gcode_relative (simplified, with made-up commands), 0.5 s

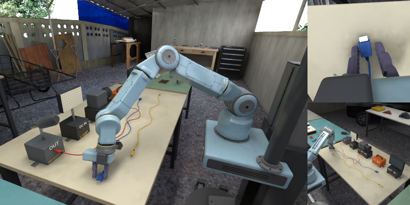R 526 422 15, -6 33 -94, 98 18 0, 30. Base. Camera 242 806 508, 26 -88 -40, -95 -30 5

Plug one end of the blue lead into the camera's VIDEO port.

G91 G1 X-0.1 Y0.0 Z0.4 A0.0 B0.0 C0.0 S0.0
